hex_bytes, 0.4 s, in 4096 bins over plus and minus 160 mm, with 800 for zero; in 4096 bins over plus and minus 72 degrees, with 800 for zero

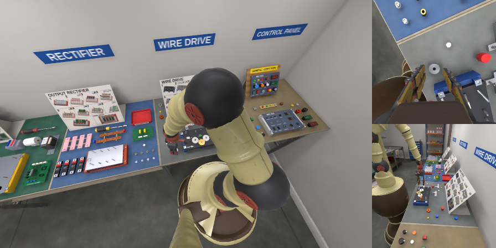R -72 829 292, 1 100 0, 13 0 99, 50. Base. Camera 1729, 0 86 51, 100 0 0

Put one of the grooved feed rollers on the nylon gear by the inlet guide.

7FF7F98348008008009F5800800800
